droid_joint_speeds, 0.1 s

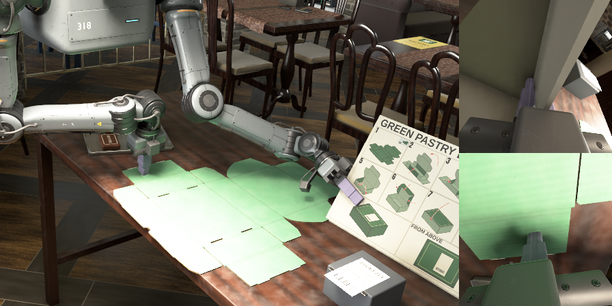R joints -15 1 -62 106 -21 -99 87, 82 113 797, -16 6 -99, -10 -99 -5, 0. L joints 27 -11 72 69 -62 -38 -2, 615 384 856, 93 -23 -29, -6 -87 48, 7. Torso joints 470. Base. Camera 1226 -771 1545, -62 66 -43, 70 71 9

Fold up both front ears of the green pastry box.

[0.00, 0.00, 0.00, 0.00, 0.00, 0.00, 0.00, 1.00, 0.00, 0.00, 0.00, 0.00, 0.00, 0.00, 0.00, 1.00, 0.000, 0.000, 0.000, 0.00]
